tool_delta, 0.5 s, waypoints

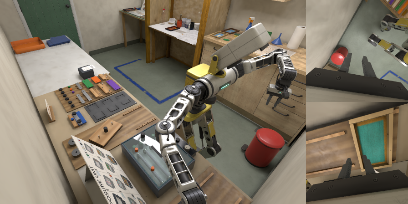R 131 773 217, 1 100 0, -78 1 -62, 34. L 738 687 822, 0 100 0, -87 0 50, 32. Base. Camera 888, 1 64 77, 100 -1 0

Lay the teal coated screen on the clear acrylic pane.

R502504510500500500500 L500500500 B500500500
